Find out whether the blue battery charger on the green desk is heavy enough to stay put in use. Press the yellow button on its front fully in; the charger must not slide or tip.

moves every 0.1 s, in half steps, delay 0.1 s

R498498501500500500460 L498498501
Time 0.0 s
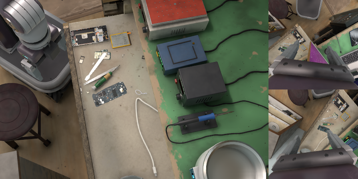C570 R450695342500600500554500584094e403605381 L466704441501600500554500584094e431597477

R510506506503504496460
R527516517506508490460
R546528525511512483468
R558540532515518478500
R566544535517520477500
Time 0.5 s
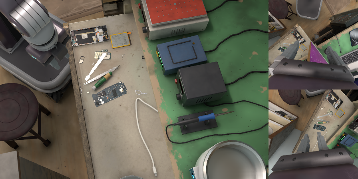C570 R457700346509599506560489579030e405607380 L466704441500600500554500584094e431597477

R569544535517520477500
R569544535518522474500
R568544534518522474500
R569542531515520474500
R569542531517520473500
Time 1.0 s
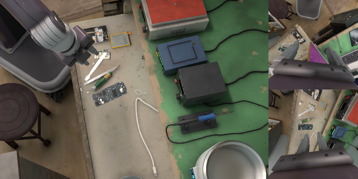C570 R477713355533593518569464563030e413616377 L466704441500600500554500584094e431597477

R569542531518520474500
R569542531518522474500
R568542529518522474500
R569542527516522475500
R569542527516520475500
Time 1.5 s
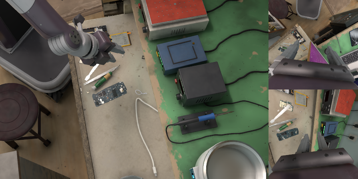C570 R496725363556579524568439541030e421629376 L466704441500600500554500584094e431597477

R569542527517520473500
R564538522516520475500
R558534519514518479500
R544526515511516483500
R531518511509512486500
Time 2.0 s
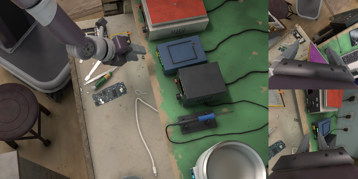C570 R514735368575562523559422520030e429648377 L466704441500600500554500584094e431597477

R517510507504506491500
hold
hold
hold
hold
hold
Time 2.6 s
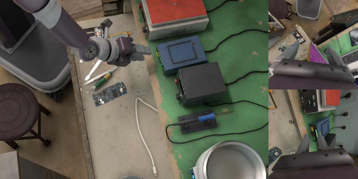C570 R517737369579558521556418515030e430654379 L466704441500600500554500584094e431597477

R498496501
hold
hold
R502500504
R520506507
R540512510
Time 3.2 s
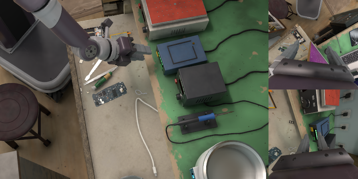C570 R518737369579558521556418515030e430654379 L466704441500600500554500584094e431597477

R544516510
R540516510
R527510508499502498500
R514506504
R506508503
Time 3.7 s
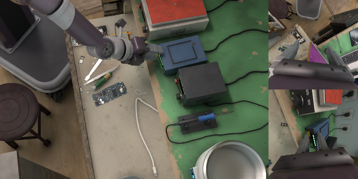C570 R528742372579558521556418515030e435662381 L466704441500600500554500584094e431597477

R501510502501500497500
R501510502503500489500
R499510503505500479500
R499512503507500476500 L500500500
R499512503507500476500
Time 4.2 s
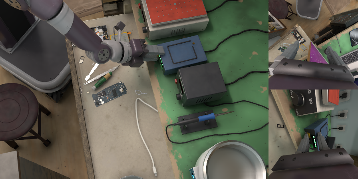C570 R530743372585547522545412512031e434668381 L466704441500600500554500584094e431597477

R499512503506500478500
R499510503505500484500
R496510502502500492500
hold
hold
